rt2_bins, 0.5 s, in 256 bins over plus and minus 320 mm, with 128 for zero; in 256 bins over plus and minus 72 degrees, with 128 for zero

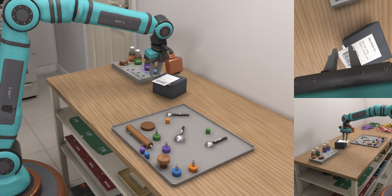R 748 96 110, -4 19 -98, 97 23 0, 28. Base. Camera 275 -1255 680, 28 86 -44, 95 -30 0

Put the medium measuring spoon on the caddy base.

0 137 74 129 136 129 74 191 128 128 128
